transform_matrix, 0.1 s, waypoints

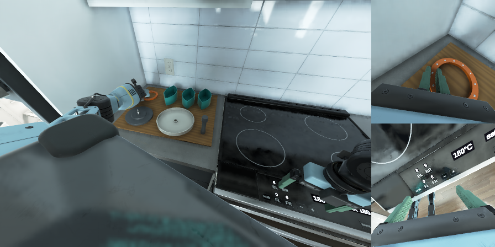R 379 -207 1015, 0 0 -100, 0 -100 0, 110. L 598 739 937, 54 62 -57, 76 -65 1, 13. Base. Head 32 45. Camera 91 42 1438, 60 37 -71, 53 -85 0
right matrix: 1.000 0.000 0.002 0.379 0.000 -1.000 0.002 -0.207 0.002 -0.002 -1.000 1.015; gripper: 0.110
left matrix: 0.366 0.757 0.541 0.598 0.440 -0.653 0.616 0.739 0.820 0.013 -0.573 0.937; gripper: 0.013
base: 0.000 0.000 0.000
head: 0.557 0.785

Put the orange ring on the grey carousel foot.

right matrix: 1.000 0.000 0.001 0.380 0.000 -1.000 0.000 -0.207 0.001 0.000 -1.000 1.015
left matrix: 0.367 0.752 0.547 0.597 0.440 -0.659 0.610 0.739 0.819 0.017 -0.573 0.935; gripper: 0.000
base: 0.001 0.000 0.000
head: 0.556 0.784
